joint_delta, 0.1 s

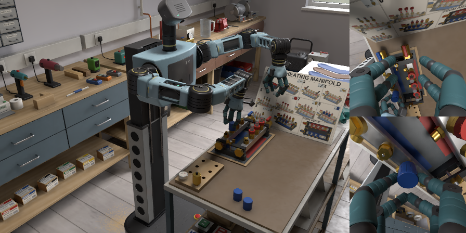R joints 85 -3 -91 87 -86 100 -45, 340 69 118, -16 -19 -97, 71 -71 2, 25, tips 19 -20 130, 19 21 130, -19 4 125, -19 -5 125. L joints 106 61 -95 104 -80 97 28, 463 281 230, 0 0 -100, 97 -26 0, 37, tips 19 27 131, 19 -27 131, -19 -26 131, -19 27 131. Torso joints 738. Base. Camera 996 -1211 889, -54 71 -46, 80 60 -2

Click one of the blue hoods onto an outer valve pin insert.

R499499499498499499499485t499527488i498458473m500477484r500522485 Li500500500m500500500r500500500 B500500500
